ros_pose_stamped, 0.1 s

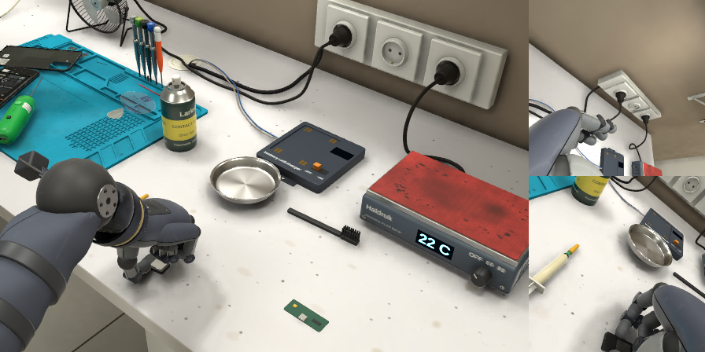R 489 -6 -5, -3 4 -100, 67 74 0, 5, tips 18 32 106, 18 61 107, 6 44 64, -9 41 57, -21 41 52. L 440 392 240, 67 -75 2, -69 -60 41, 96, tips 15 12 123, 21 -106 124, 4 -106 125, -13 -107 122, -28 -104 102. Camera 564 -576 568, 8 79 -61, 100 -9 2
right_pose: {position: {x: 0.4892, y: -0.0062, z: -0.0047}, orientation: {x: -0.358, y: -0.933, z: -0.011, w: 0.023}}
right_gripper: {position: 0.0055}
right_thumb: {thumb_x: 0.0180, thumb_y: 0.0319, thumb_z: 0.1060}
right_index: {index_x: 0.0182, index_y: 0.0612, index_z: 0.1074}
right_middle: {middle_x: 0.0062, middle_y: 0.0436, middle_z: 0.0643}
right_ring: {ring_x: -0.0094, ring_y: 0.0407, ring_z: 0.0572}
right_little: {little_x: -0.0214, little_y: 0.0408, little_z: 0.0521}
left_pose: {position: {x: 0.4403, y: 0.3924, z: 0.2399}, orientation: {x: 0.685, y: -0.146, z: 0.575, w: 0.422}}
left_gripper: {position: 0.0960}
left_thumb: {thumb_x: 0.0150, thumb_y: 0.0120, thumb_z: 0.1231}
left_index: {index_x: 0.0211, index_y: -0.1056, index_z: 0.1242}
left_middle: {middle_x: 0.0039, middle_y: -0.1062, middle_z: 0.1253}
left_ring: {ring_x: -0.0126, ring_y: -0.1069, ring_z: 0.1215}
left_little: {little_x: -0.0282, little_y: -0.1044, little_z: 0.1022}

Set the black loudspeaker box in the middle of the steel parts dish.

right_pose: {position: {x: 0.4885, y: -0.0068, z: -0.0038}, orientation: {x: -0.358, y: -0.933, z: -0.009, w: 0.024}}
right_gripper: {position: 0.0000}
right_thumb: {thumb_x: 0.0178, thumb_y: 0.0363, thumb_z: 0.1043}
right_index: {index_x: 0.0191, index_y: 0.0552, index_z: 0.1056}
right_middle: {middle_x: 0.0062, middle_y: 0.0446, middle_z: 0.0630}
right_ring: {ring_x: -0.0104, ring_y: 0.0416, ring_z: 0.0565}
right_little: {little_x: -0.0212, little_y: 0.0411, little_z: 0.0514}
left_pose: {position: {x: 0.4407, y: 0.3922, z: 0.2399}, orientation: {x: 0.685, y: -0.146, z: 0.575, w: 0.422}}
